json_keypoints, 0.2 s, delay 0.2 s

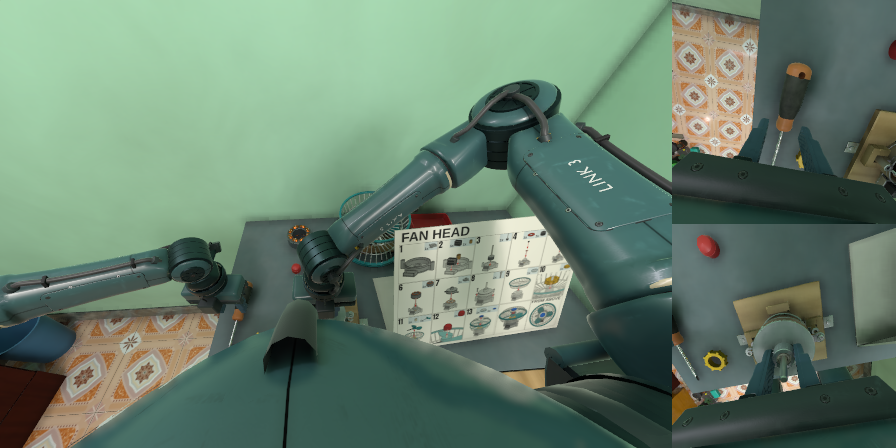R 294 -16 885, 0 0 -100, -7 -100 0, 27. L 354 207 834, 0 0 -100, -14 -99 0, 42. Base. Head -8 48. Camera 108 -11 1370, 66 -9 -74, -14 -99 0
{"right": {"points": [294.4, -16.7, 1004.9, 296.1, 7.3, 884.9, 292.8, -39.9, 884.8]}, "left": {"points": [354.0, 207.2, 954.1, 349.4, 175.8, 834.3, 358.4, 237.5, 834.0]}, "base": [0.0, 0.0, 0.000], "head": [-0.141, 0.836]}

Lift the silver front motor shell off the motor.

{"right": {"points": [294.4, -16.7, 1016.5, 295.1, -6.0, 896.6, 293.7, -26.8, 896.5]}, "left": {"points": [354.0, 207.2, 954.2, 349.4, 175.9, 834.3, 358.4, 237.6, 834.0]}, "base": [-0.1, 0.0, 0.000]}
